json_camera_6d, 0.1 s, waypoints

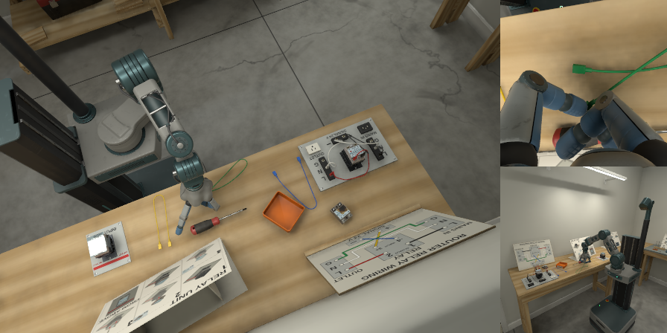R -170 127 1172, 1 48 88, 86 45 -25, 1, tips 0 -7 131, -24 0 98, 0 13 130, -126 0 136. Base. Camera 1996, -7 -38 -92
{"arm": {"position": [-0.170, 0.127, 1.172], "rotation": [0.510, -0.759, 0.405, 0.860, 0.446, -0.249], "gripper": 0.001, "thumb": [0.000, -0.007, 0.131], "index": [-0.024, 0.000, 0.098], "middle": [0.000, 0.013, 0.130], "ring": [-0.126, 0.000, 0.136]}, "base": [0.000, 0.000, 0.000]}

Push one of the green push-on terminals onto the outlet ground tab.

{"arm": {"position": [-0.171, 0.125, 1.169], "rotation": [0.508, -0.760, 0.405, 0.861, 0.445, -0.246], "gripper": 0.000, "thumb": [0.000, -0.006, 0.131], "index": [-0.023, 0.000, 0.099], "middle": [0.000, 0.011, 0.130], "ring": [-0.126, 0.000, 0.136]}, "base": [-0.001, 0.000, 0.000]}
